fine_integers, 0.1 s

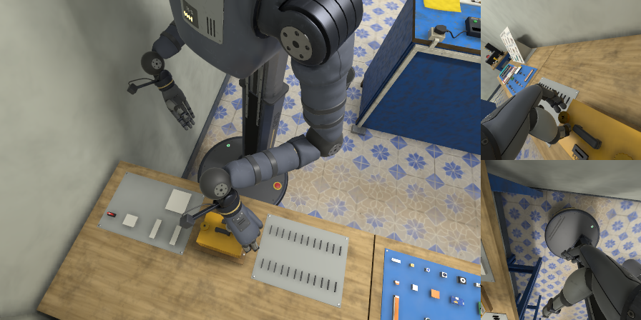R 174 -112 71, 9 92 -37, -8 -36 -93, 96, tips 15 -12 123, 21 106 124, 4 106 125, -13 107 122, -28 104 102. L 341 310 104, 0 0 -100, -11 -99 0, 29, tips 15 -25 124, 24 -69 126, 7 -69 125, -10 -40 65, -22 -39 59. Base. Camera 424 392 847, -31 -30 -90, -68 73 -1
17446,-11239,7086,-19445,1429,-339,9600,1495,-1202,12307,2111,10565,12424,395,10633,12532,-1255,10668,12163,-2814,10436,10223,34073,30959,10367,-31360,1653,6,2901,1504,-2465,12419,2372,-6859,12560,653,-6873,12538,-981,-3994,6541,-2179,-3942,5851,0,0,0

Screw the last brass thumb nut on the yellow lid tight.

17454,-11238,7084,-19447,1429,-336,9600,1492,-1200,12307,2112,10562,12425,393,10631,12533,-1256,10666,12164,-2815,10434,10224,34151,30939,10364,-31352,1716,18,2943,1488,-2480,12418,2376,-6864,12558,650,-6858,12575,-985,-4010,6528,-2079,-3942,5951,-4,2,3
